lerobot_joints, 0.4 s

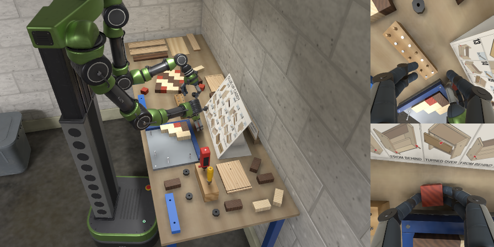R joints -37 19 59 41 -60 85, 492 159 27, 22 9 -97, 36 -93 0, 38, tips 0 -28 146, 12 27 147, -12 27 147. L joints 22 -8 111 31 -77 130, 449 314 137, 0 0 -100, 89 -46 0, 56, tips 0 37 146, 12 -36 146, -12 -36 146. Torso joints 803. Base. Camera 452 -1193 1345, -2 72 -69, 100 3 0
{"right_j1.pos": -37.2, "right_j2.pos": 19.1, "right_j3.pos": 58.9, "right_j4.pos": 41.1, "right_j5.pos": -59.9, "right_j6.pos": 85.4, "right_grip.pos": 30, "right_thumb_x.pos": 0.0, "right_thumb_y.pos": -28.1, "right_thumb_z.pos": 145.7, "right_index_x.pos": 11.5, "right_index_y.pos": 27.3, "right_index_z.pos": 146.7, "right_middle_x.pos": -11.5, "right_middle_y.pos": 27.1, "right_middle_z.pos": 146.7, "left_j1.pos": 22.5, "left_j2.pos": -7.8, "left_j3.pos": 111.3, "left_j4.pos": 30.6, "left_j5.pos": -77.0, "left_j6.pos": 130.1, "left_grip.pos": 44, "left_thumb_x.pos": 0.0, "left_thumb_y.pos": 37.2, "left_thumb_z.pos": 145.5, "left_index_x.pos": 11.5, "left_index_y.pos": -35.5, "left_index_z.pos": 146.4, "left_middle_x.pos": -11.5, "left_middle_y.pos": -36.0, "left_middle_z.pos": 146.2, "t1.pos": 803.0, "forward.pos": 0.0, "left.pos": 0.0, "turn_left.pos": 0.0}

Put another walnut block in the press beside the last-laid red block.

{"right_j1.pos": -37.2, "right_j2.pos": 18.0, "right_j3.pos": 63.1, "right_j4.pos": 40.0, "right_j5.pos": -62.2, "right_j6.pos": 87.7, "right_grip.pos": 15, "right_thumb_x.pos": 0.0, "right_thumb_y.pos": -11.6, "right_thumb_z.pos": 140.3, "right_index_x.pos": 11.5, "right_index_y.pos": 13.6, "right_index_z.pos": 142.6, "right_middle_x.pos": -11.5, "right_middle_y.pos": 13.6, "right_middle_z.pos": 142.6, "left_j1.pos": 22.5, "left_j2.pos": -7.8, "left_j3.pos": 111.3, "left_j4.pos": 30.6, "left_j5.pos": -77.0, "left_j6.pos": 130.1, "left_grip.pos": 45, "left_thumb_x.pos": 0.0, "left_thumb_y.pos": 36.6, "left_thumb_z.pos": 144.9, "left_index_x.pos": 11.5, "left_index_y.pos": -35.9, "left_index_z.pos": 146.4, "left_middle_x.pos": -11.5, "left_middle_y.pos": -36.4, "left_middle_z.pos": 146.3, "t1.pos": 803.0, "forward.pos": 0.0, "left.pos": 0.0, "turn_left.pos": 0.0}
